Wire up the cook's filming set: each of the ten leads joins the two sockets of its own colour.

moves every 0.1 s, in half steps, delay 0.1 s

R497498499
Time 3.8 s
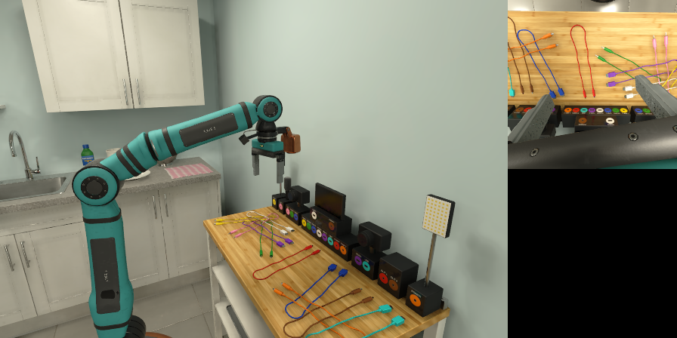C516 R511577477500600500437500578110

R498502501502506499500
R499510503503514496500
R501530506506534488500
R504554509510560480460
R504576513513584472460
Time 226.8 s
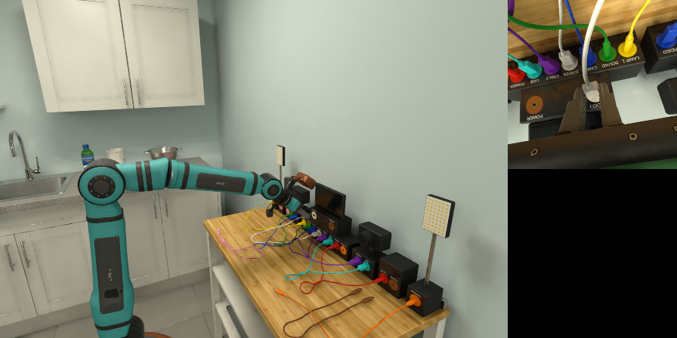C516 R552631516567568531458500591018

hold
hold
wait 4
R496498502
hold
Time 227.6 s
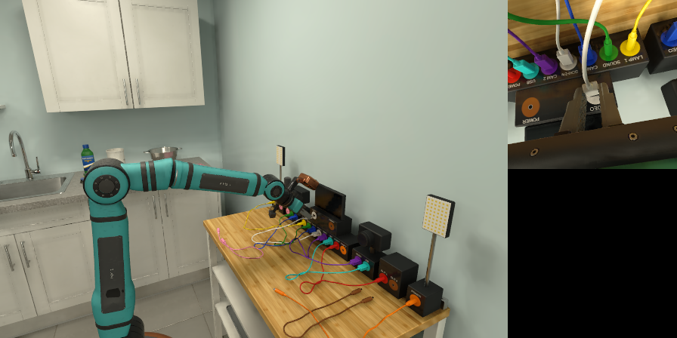C516 R554632517567567531458500591018

hold
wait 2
R506496504503500496500
R517494507504500494500
R524494513504500494500
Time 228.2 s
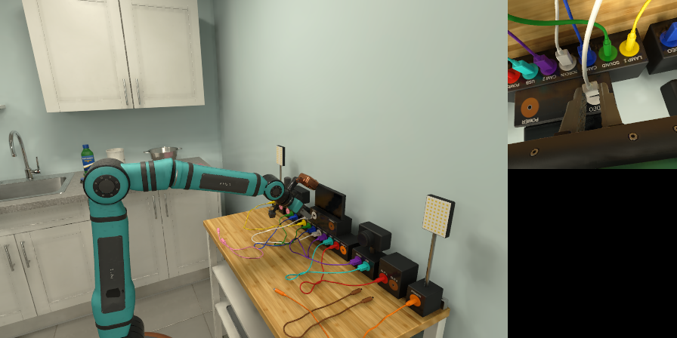C516 R554632518567567531458500591018

R527496514
R521496512
hold
hold
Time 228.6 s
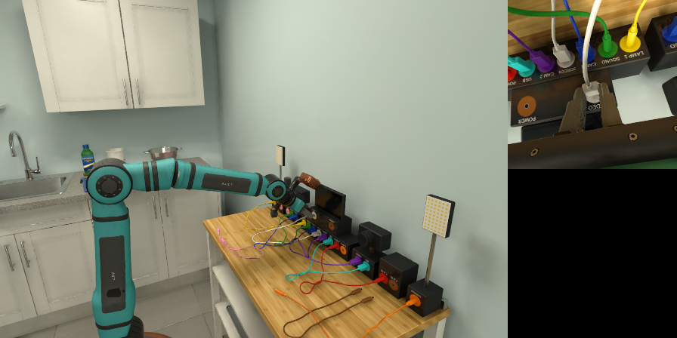C516 R556632519568567532458500591018

hold
hold
hold
R501498502
R495498498
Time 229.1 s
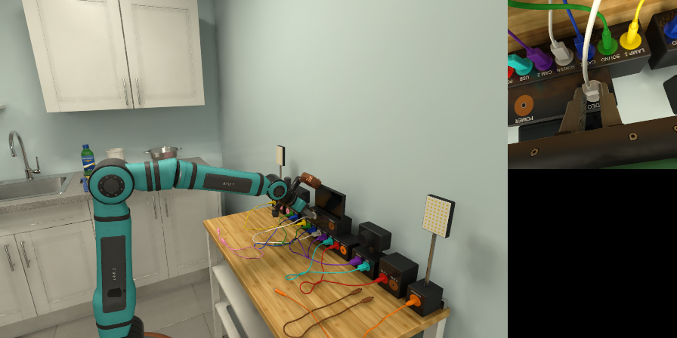C516 R558631519568566532458500591018

R493498499
hold
hold
R496498500500498500510
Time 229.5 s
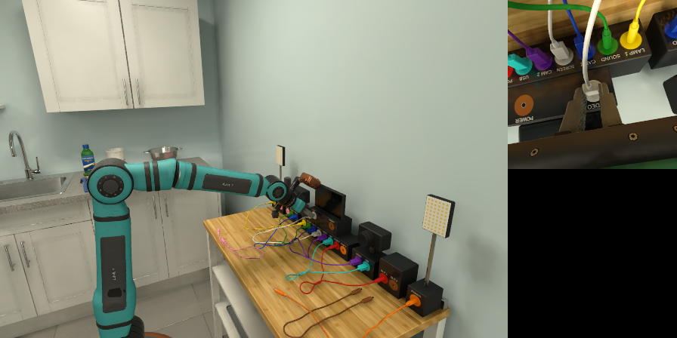C516 R558632519569565532458500591018

R498496501500498500508
R498496501
hold
hold
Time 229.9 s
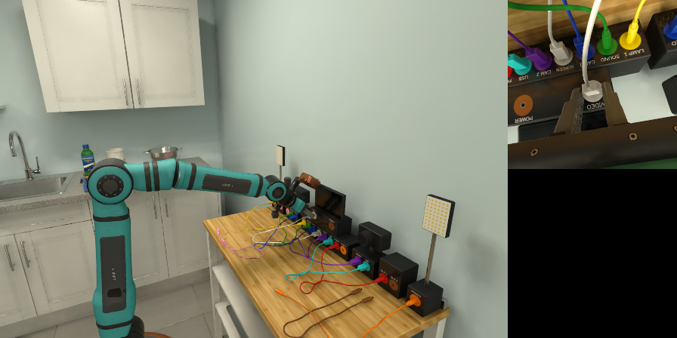C516 R557632519569565533457500590026

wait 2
R488486494
R480474490
R469462486
R460458486500498500496
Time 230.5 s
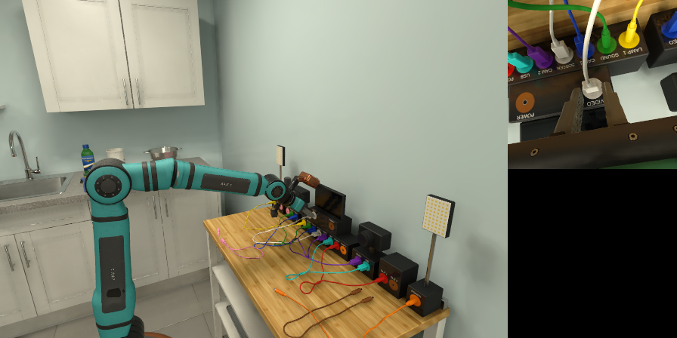C516 R556630518569565533457500590026

R444470494500488500500
R420486505500476500500
R385504516498460501500
R357516525499448503500
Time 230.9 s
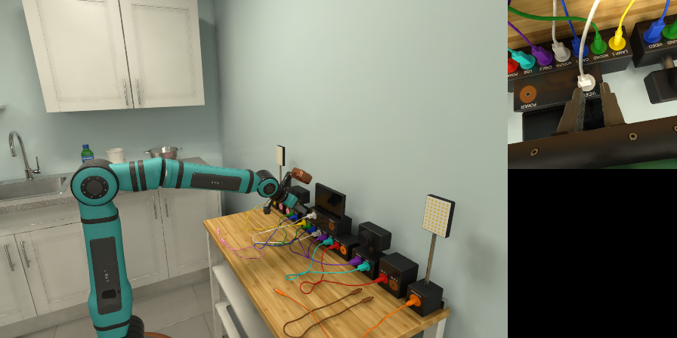C516 R546626518566565538451500587022

R337520530499438503500
R329522532499434503500
R325522534499432503500
R324522532499432503500
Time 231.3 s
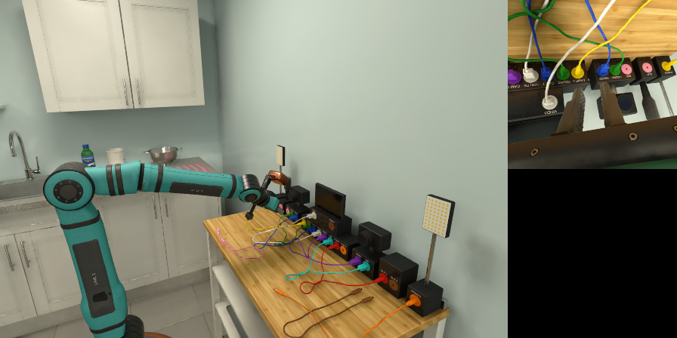C516 R521629523550566556425501566022

R324522532499432503500
R323524530499432503500
R323524530499432503500
R323528530499432503500
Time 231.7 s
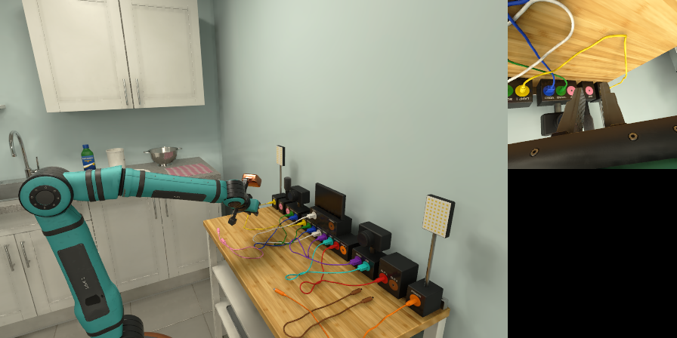C516 R494633529526567570406501535022

R325540529499432503500
R333552527499436503500
R361564521498446501500
R396566515498460501500
